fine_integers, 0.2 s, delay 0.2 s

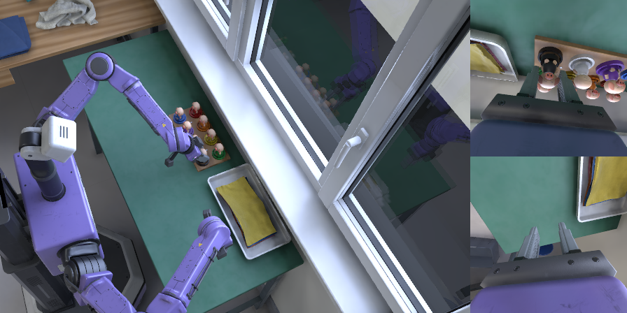R 469 -289 872, 14 2 -99, 99 10 14, 40. L 568 105 806, 53 5 -85, -10 100 0, 39. Base. Camera 167 -734 2410, 28 42 -86, 92 -38 11
46916,-28873,87224,20457,22591,1631,3994,56822,10488,80582,-1275,25790,398,3863,0,0,0

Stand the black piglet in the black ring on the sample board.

46911,-28866,87232,20456,22591,1632,3994,56930,10461,79934,-1278,25789,394,3525,0,-2,-1
